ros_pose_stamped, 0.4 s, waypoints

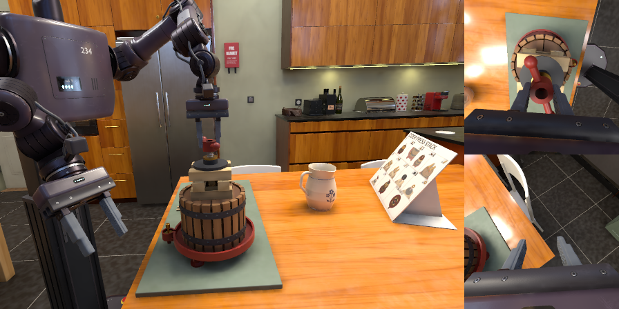R 485 -256 1020, 59 -4 -81, -7 -100 0, 54. L 508 86 1119, 0 0 -100, -89 -45 0, 37. Base. Camera 854 -511 1265, -41 88 -25, 91 41 -3
right_pose: {position: {x: 0.4851, y: -0.2555, z: 1.0203}, orientation: {x: 0.950, y: -0.034, z: 0.309, w: 0.010}}
right_gripper: {position: 0.0537}
left_pose: {position: {x: 0.5077, y: 0.0864, z: 1.1192}, orientation: {x: 0.852, y: -0.524, z: 0.000, w: 0.000}}
left_gripper: {position: 0.0367}
base: {forward: 0.0000, left: 0.0000, turn_left: 0.000}

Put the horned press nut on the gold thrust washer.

right_pose: {position: {x: 0.4853, y: -0.2551, z: 1.0200}, orientation: {x: 0.951, y: -0.034, z: 0.309, w: 0.010}}
left_pose: {position: {x: 0.5077, y: 0.0865, z: 1.1174}, orientation: {x: 0.853, y: -0.522, z: -0.001, w: 0.000}}
left_gripper: {position: 0.0737}
base: {forward: 0.0000, left: 0.0002, turn_left: 0.000}
